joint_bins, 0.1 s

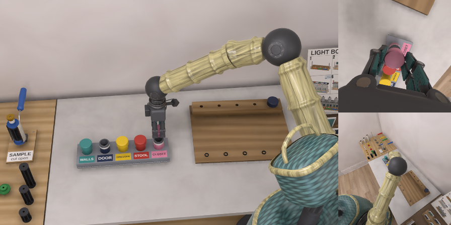R joints 136 7 32 96 -34 -52 -16, 759 -10 143, 0 0 -100, -85 52 0, 48. Torso joints 550. Base. Camera -207 633 1551, 54 -39 -75, -59 -81 0

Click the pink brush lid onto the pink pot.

127 128 127 128 128 129 128 90 128 128 128 128
